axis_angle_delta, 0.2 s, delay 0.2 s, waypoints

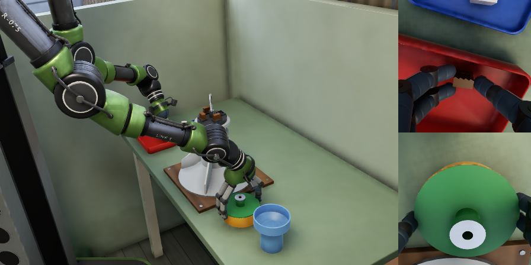R 570 -36 44, 0 0 -100, -85 -53 0, 100, tips 0 -57 145, 12 59 147, -12 59 147. L 271 417 29, 0 0 -100, 68 -74 0, 19, tips 0 19 145, 12 -18 147, -12 -17 146. Base. Camera 580 -921 759, -11 87 -47, 99 8 -8

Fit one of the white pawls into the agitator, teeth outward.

right position: 0.0 0.0 0.0; rotation: 0.98 0.17 -0.10 0.4; gripper: 8.5; thumb: 0.0 1.9 0.1; index: 0.0 -1.6 0.1; middle: 0.0 -1.6 0.1
left position: 0.0 0.0 0.2; gripper: 2.7; thumb: 0.0 0.3 0.0; index: 0.0 -0.5 0.0; middle: 0.0 -0.5 0.0
base: 0.0 0.0 0.0
